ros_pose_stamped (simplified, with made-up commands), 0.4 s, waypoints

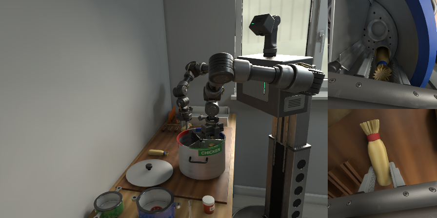R 380 -468 39, 0 0 -100, -67 75 0, 32. L 388 5 130, 0 0 -100, -99 -12 0, 41. Base. Camera 887 1012 709, -23 -92 -31, -96 26 -9
right_pose: {position: {x: 0.3799, y: -0.4681, z: 0.0387}, orientation: {x: -0.356, y: 0.934, z: 0.001, w: 0.002}}
right_gripper: {position: 0.0321}
left_pose: {position: {x: 0.3880, y: 0.0053, z: 0.1296}, orientation: {x: 0.749, y: -0.662, z: 0.002, w: 0.001}}
left_gripper: {position: 0.0405}
base: {forward: 0.0000, left: 0.0000, turn_left: 0.000}

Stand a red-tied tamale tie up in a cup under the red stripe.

right_pose: {position: {x: 0.3927, y: -0.4408, z: 0.0842}, orientation: {x: -0.530, y: 0.847, z: 0.032, w: 0.021}}
right_gripper: {position: 0.0284}
left_pose: {position: {x: 0.3879, y: 0.0055, z: 0.1796}, orientation: {x: 0.750, y: -0.662, z: 0.002, w: 0.001}}
